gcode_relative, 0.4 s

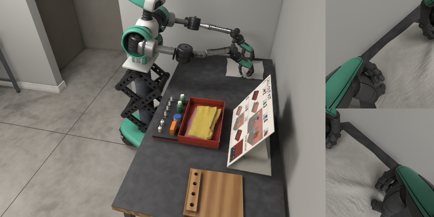R 715 37 16, 4 9 -99, 99 16 5, 27, tips 15 22 124, 21 63 125, 4 65 125, -13 64 121, -27 65 109. L 718 221 14, 4 -9 -99, -98 18 -6, 7, tips 16 -39 122, 21 -60 124, 4 -63 124, -13 -63 122, -27 -65 109. Base. Camera 635 -1583 975, -24 74 -63, 96 27 -5

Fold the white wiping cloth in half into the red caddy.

T1 G91 G1 X-0.8 Y-0.2 Z0.9 A0.0 B0.2 C0.0 S0.0
T1 M100 (thumb) 1.9 20.0 -5.5
T1 M100 (index) -1.1 -8.3 -2.5
T1 M100 (middle) 0.0 -5.8 -1.5
T1 M100 (ring) 0.0 -4.7 0.0
T1 M100 (little) 0.1 -3.9 0.0
T2 G91 G1 X-0.2 Y-0.6 Z0.4 A0.0 B0.0 C0.0 S22.8
T2 M100 (thumb) -0.6 2.7 0.4
T2 M100 (middle) 0.0 -1.0 1.0
